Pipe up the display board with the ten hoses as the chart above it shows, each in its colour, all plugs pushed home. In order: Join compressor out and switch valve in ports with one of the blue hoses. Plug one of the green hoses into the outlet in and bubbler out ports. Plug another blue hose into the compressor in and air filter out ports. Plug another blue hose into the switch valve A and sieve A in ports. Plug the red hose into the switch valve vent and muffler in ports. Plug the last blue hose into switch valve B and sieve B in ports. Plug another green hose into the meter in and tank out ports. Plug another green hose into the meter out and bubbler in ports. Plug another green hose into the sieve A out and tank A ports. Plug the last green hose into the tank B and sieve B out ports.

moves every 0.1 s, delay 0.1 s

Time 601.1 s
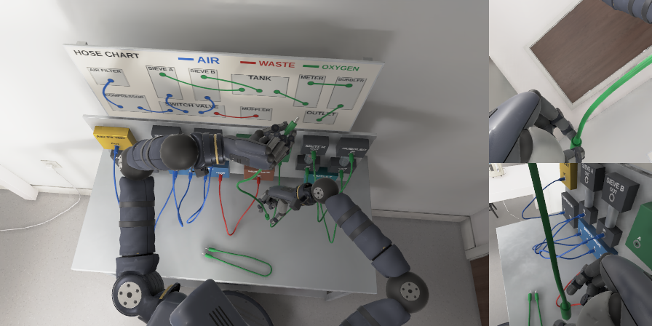C565 R521776331465582455431510572021t515522624i515572625m506543575r490540566l479539560e600730270 L526664341573500568432500573001t516466624i516443625m506455562r489457556l478458551e432722350

hold
hold
hold
hold
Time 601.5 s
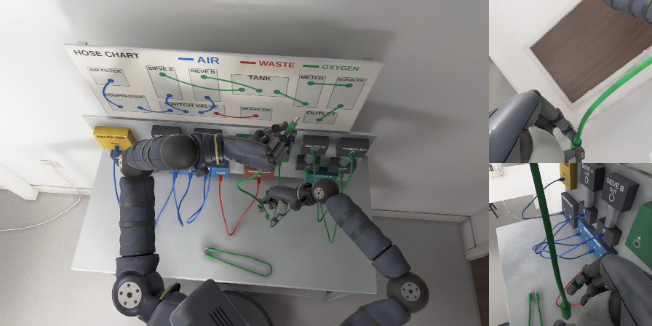C565 R521775331465582455432510572021t515522624i515572625m506543575r490540566l479539560e600730270 L526664341573500568432500573001t516466624i516443625m506455562r489457556l478458551e432722350

hold
hold
hold
hold
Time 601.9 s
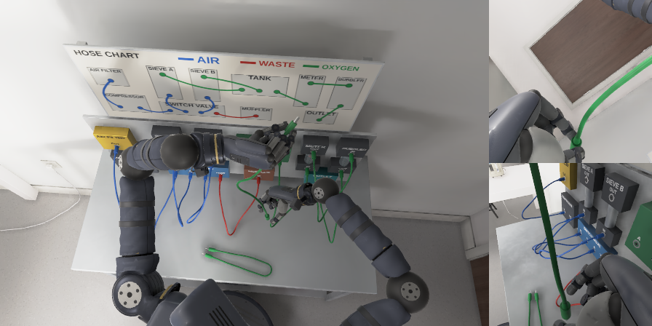C565 R521775331465582455432510572021t515522624i515572625m506543575r490540566l479539560e600730270 L526664341573500568432500573001t516466624i516443625m506455562r489457556l478458551e432722350

hold
R500501500499501499500t500505500i499496500
R501502500
R501501499499500499500t500505500i500496500
Rt500505500i500495500
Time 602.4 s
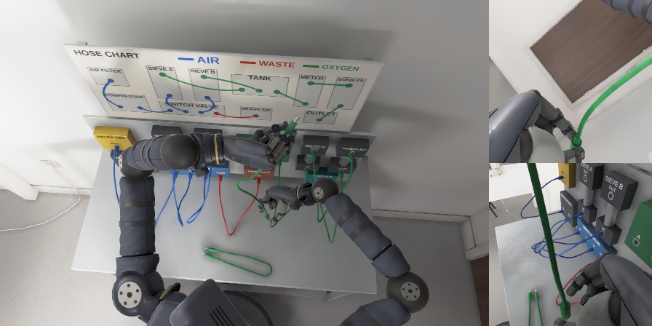C565 R521776331465582455432511573016t515525624i515569625m506543575r490540566l479539560e600730270 L526664341573500568432500573001t516466624i516443625m506455562r489457556l478458551e432722350

Rt500504500i500495500
Rt500504500i500495500
Rt500504500i501495500
Rt500504500i501495500
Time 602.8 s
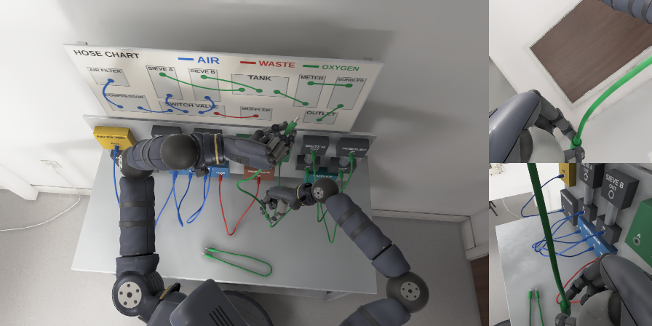C565 R522776331466582454432512572008t515531624i515564625m506543575r490540566l479539560e600730270 L526664341573500568432500573001t516466624i516443625m506455562r489457556l478458551e432722350

Rt500505500i501495500
Rt500505500i500495500
Rt500506498i500494498m500500499l500500499
Rt502517493i503483493m500500497r500500498l500500498
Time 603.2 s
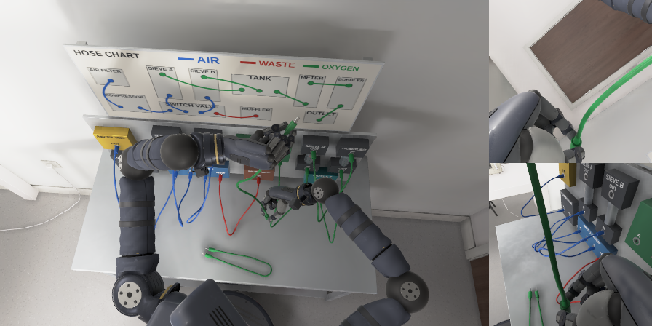C565 R522776331466582454432512572003t515534625i516560626m506543575r490540566l479539560e600730270 L526664341573500568432500573001t516466624i516443625m506455562r489457556l478458551e432722350

Rt503528487i505473486r500500497l501500497
Rt503529486i505472486m500500497r500500497
Rt503530487m500500497r500500497l501501497
Rt504529487m500500497r500500497
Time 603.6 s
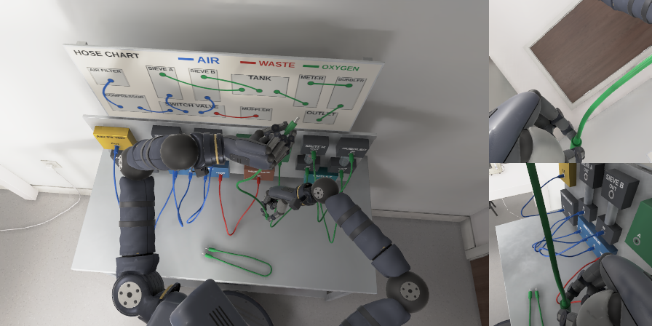C565 R522776331466582454432512572000t515536624i517558625m506544571r490540563l479539557e600730270 L526664341573500568432500573001t516466624i516443625m506455562r489457556l478458551e432722350

Ri504472486m500500497r500500497l500500498
Rm500500497r500500497l500500498
hold
Rm500500497r500501498l500501498
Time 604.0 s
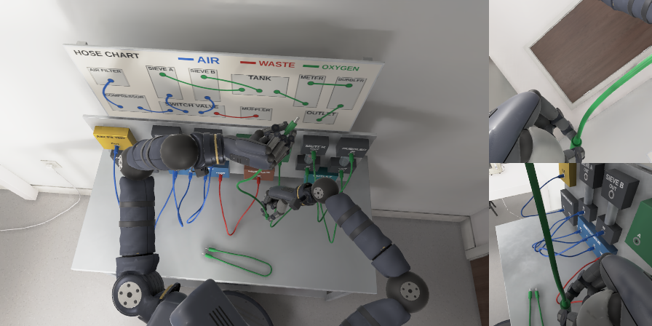C565 R522776331466582454432512572000t515536624i517558625m506544566r490540558l479540553e600730270 L526664341573500568432500573001t516466624i516443625m506455562r489457556l478458551e432722350

hold
Lt505472488
Rm500501498r500501499l500501499 L499501500
L494506502499499501500
R499501501501499500500 L487513504498498502500
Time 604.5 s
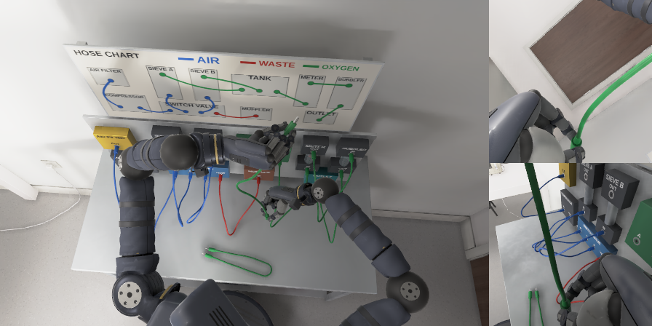C565 R522776330466582454432512572001t515536624i517558625m506545563r490541557l478541552e600730270 L525665341573501569431500573001t516466624i516443625m506455562r489457556l478458551e431723350

R498505503503497498500t505529486r499501499 L478523507497496503500
R496511505507495496500 L470532511495494504500
R494519508513491493500 L463539513494493505500
R492526511519488490500e493501509 L460543514494493506500
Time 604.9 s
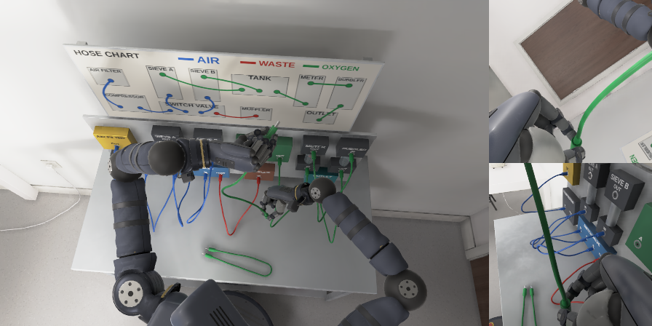C565 R521781333474588461427508568000t515536624i517558625m506545563r490542556l478542551e599731273 L513678346567509574426500567001t516466624i516443625m506455562r489457556l478458551e418731350

R491530514524486489500e492501510 L459545515493493507500
R490530516527484488500e491500510 L459545515492493506500
R489527517528484488500e491501510 L459545514492493506500e448525478
R487521519529485490500e491499509 L459545514493493506500
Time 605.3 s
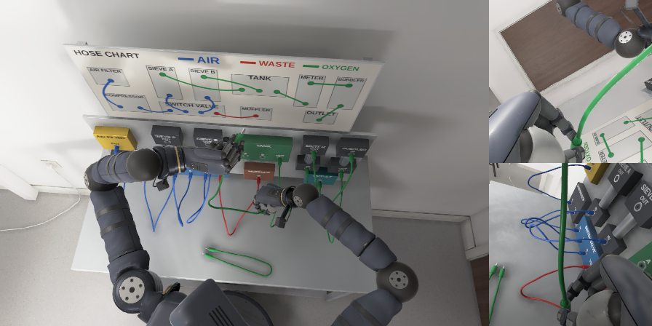C565 R517794341496600494414499551000t515536624i517558625m506545563r490542556l478542551e595731277 L495698352558522579419500559001t517466624i516444625m506455562r489457556l478458551e397742344

R487515520530486491500 L458545515493492506500
R486509521530487491500 L459544514492492505500
R487502520529488491500 L462542513492493505500t503471487
R487498518527490492500 L464540513493494505500
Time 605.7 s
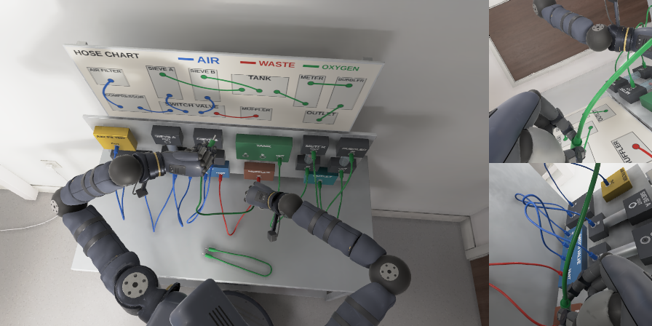C565 R512798352506593537405494531000t516536624i517558625m506545563r490542556l478542551e590729281 L477718358547535581413500550001t517466624i516443625m506455562r489457556l478458551e374748325

R488494516526491494500e501513503 L466538513493494504500
R489490515526492494500e509534501 L467537512493494504500
R492487516528494493500 L467537512493494504500
R493481517531495492500 L464541514493493504500
